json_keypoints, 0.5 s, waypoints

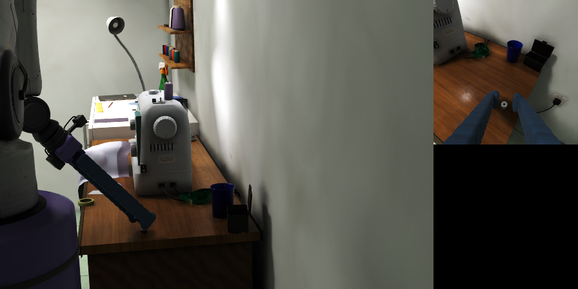R 650 -265 55, 29 -61 -74, -90 -43 1, 41. Camera -999 -213 610, 96 -15 -22, -16 -99 -2
{"arm": {"points": [616.1, -191.9, 143.8, 677.6, -251.5, 54.5, 623.1, -277.7, 54.9]}}

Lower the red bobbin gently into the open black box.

{"arm": {"points": [623.1, -202.1, 117.5, 680.1, -263.3, 27.9, 635.6, -285.0, 28.0]}}
